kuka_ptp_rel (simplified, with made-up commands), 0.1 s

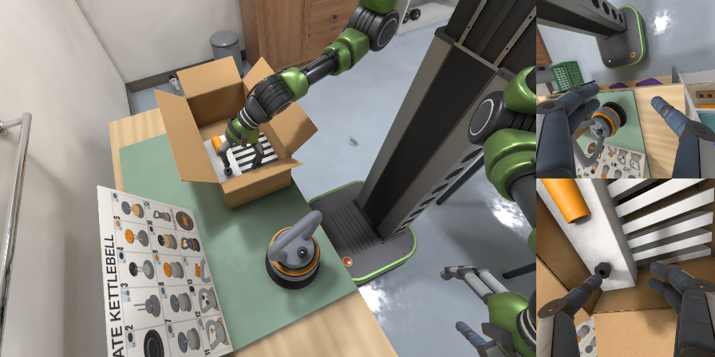R joints -15 -11 100 -27 -43 -135, 493 -142 159, 21 8 -97, -95 26 -19, 63, tips 0 -41 146, 12 41 147, -12 38 147. L joints 46 -14 125 -6 -97 -157, 264 390 263, -15 -40 -90, 30 85 -43, 70, tips 0 44 145, 12 -43 147, -12 -43 147. Torso joints 780. Base. Camera 575 333 776, -18 -52 -83, -92 40 -5

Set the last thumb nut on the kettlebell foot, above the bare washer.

R: PTP_REL {A1 -0.03, A2 0.50, A3 -0.09, A4 -0.74, A5 -1.53, A6 1.96}
R: GRIP(41.7)
R: SET_thumb({thumb_x 0.0, thumb_y 3.5, thumb_z 0.0})
R: SET_index({index_x 0.0, index_y -3.3, index_z 0.0})
R: SET_middle({middle_x 0.0, middle_y -3.6, middle_z 0.0})
L: GRIP(70.0)
